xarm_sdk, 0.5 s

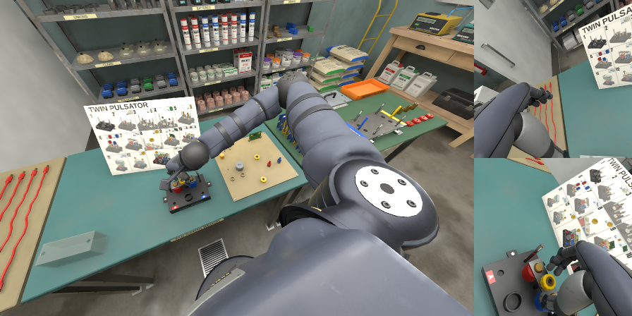R 484 -83 89, 0 1 -100, 94 33 1, 35, tips 15 22 124, 24 72 125, 6 72 125, -10 41 66, -22 39 59. L 574 265 348, 0 0 -100, -100 0 0, 96, tips 15 12 123, 21 -106 124, 4 -106 125, -13 -107 122, -28 -104 102. Base. Head -39 51. Camera 109 -48 605, 49 -39 -78, -63 -78 0
right.set_servo_cartesian([484.1, -82.9, 89.1, 179.6, -0.3, 109.2])
right.set_gripper_position(312)
right.move_thumb(15.4, 21.6, 124.2)
right.move_index(23.8, 71.8, 125.4)
right.move_middle(5.8, 71.7, 125.2)
right.move_ring(-9.9, 40.5, 65.8)
right.move_little(-21.6, 39.5, 59.1)
left.set_servo_cartesian([573.7, 264.6, 347.9, 180.0, 0.0, -90.0])
left.set_gripper_position(850)
left.move_thumb(15.1, 12.0, 123.1)
left.move_index(21.1, -105.7, 124.2)
left.move_middle(4.0, -106.2, 125.3)
left.move_ring(-12.5, -106.9, 121.5)
left.move_little(-28.1, -104.4, 102.2)
base.move(0.0, 0.0, 0.0)
head.move(-38.9, 51.0)

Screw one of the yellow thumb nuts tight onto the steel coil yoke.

right.set_servo_cartesian([483.9, -83.0, 88.7, 179.7, -0.3, 109.2])
right.set_gripper_position(159)
right.move_thumb(15.0, 29.7, 124.2)
right.move_index(23.8, 61.6, 125.5)
right.move_middle(6.3, 61.6, 125.3)
right.move_ring(-9.9, 40.6, 65.0)
right.move_little(-21.6, 39.5, 58.9)
base.move(-0.1, 0.0, 0.0)
head.move(-38.7, 50.9)
